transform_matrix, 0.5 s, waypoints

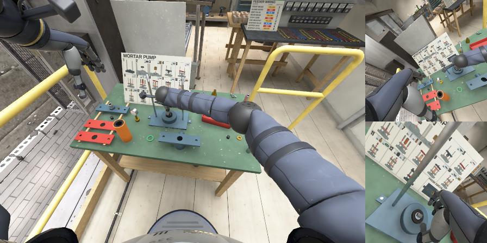R 662 73 839, 0 -1 -100, 99 -14 0, 31, tips 16 15 108, 16 78 108, 6 44 66, -10 41 58, -22 41 52. L 448 243 1175, 0 0 -100, -100 0 0, 96, tips 15 12 123, 21 -106 124, 4 -106 125, -13 -107 122, -28 -104 102. Base. Camera 127 0 1386, 64 0 -77, 0 -100 0
right matrix: 0.139 0.990 0.003 0.662 0.990 -0.139 -0.005 0.073 -0.005 0.004 -1.000 0.839; gripper: 0.031; thumb: 0.016 0.015 0.108; index: 0.016 0.078 0.108; middle: 0.006 0.044 0.066; ring: -0.010 0.041 0.058; little: -0.022 0.041 0.052
left matrix: 0.000 -1.000 -0.001 0.448 -1.000 0.000 0.000 0.243 0.000 0.001 -1.000 1.175; gripper: 0.096; thumb: 0.015 0.012 0.123; index: 0.021 -0.106 0.124; middle: 0.004 -0.106 0.125; ring: -0.013 -0.107 0.122; little: -0.028 -0.104 0.102
base: 0.000 0.000 0.000

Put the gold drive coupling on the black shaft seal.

right matrix: 0.057 0.998 -0.003 0.654 0.998 -0.057 -0.004 0.045 -0.004 -0.003 -1.000 1.042; gripper: 0.033; thumb: 0.016 0.014 0.108; index: 0.016 0.079 0.108; middle: 0.006 0.043 0.073; ring: -0.010 0.041 0.066; little: -0.021 0.039 0.060
left matrix: 0.000 -1.000 -0.001 0.448 -1.000 0.000 0.000 0.242 0.000 0.001 -1.000 1.176
